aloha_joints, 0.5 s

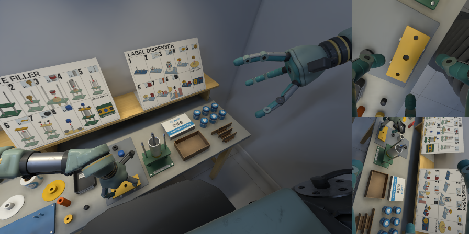R joints 27 126 -31 123 -23 57 146, 338 -329 1272, 38 71 -60, 90 -15 40, 142, tips 0 -82 147, 71 41 147, -71 41 147. L joints 78 32 -110 127 -145 89 -41, 355 111 895, 6 -3 -100, -44 -90 0, 83, tips 0 50 147, 43 -25 146, -43 -25 147. Torso joints 464. Base. Camera 99 -29 1499, 64 -23 -73, -34 -94 0
[1.362, 0.558, -1.917, 2.213, -2.525, 1.557, -0.723, 0.59, 0.000, 0.050, 0.147, 0.043, -0.025, 0.146, -0.043, -0.025, 0.147, 0.464, 2.191, -0.546, 2.150, -0.397, 0.988, 2.546, 1.00, 0.000, -0.082, 0.147, 0.071, 0.041, 0.147, -0.071, 0.041, 0.147, 0.464, 0.000, 0.000, 0.000]

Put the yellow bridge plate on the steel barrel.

[1.309, 0.535, -1.916, 2.122, -2.492, 1.549, -0.705, 0.59, 0.000, 0.050, 0.147, 0.043, -0.025, 0.146, -0.043, -0.025, 0.147, 0.464, 2.192, -0.546, 2.151, -0.396, 0.987, 2.546, 1.00, 0.000, -0.082, 0.147, 0.071, 0.041, 0.147, -0.071, 0.041, 0.147, 0.464, 0.000, 0.000, 0.000]
